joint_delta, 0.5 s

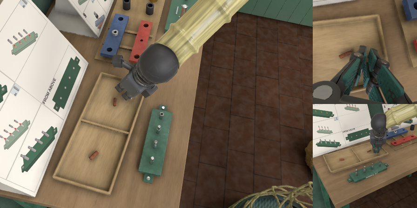R joints 119 15 51 100 87 56 95, 810 31 38, 42 -7 -91, -18 -98 -1, 7. Torso joints 561. Camera 556 418 755, 19 -47 -86, -86 -50 9

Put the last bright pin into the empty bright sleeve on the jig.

R497499498500497498503519
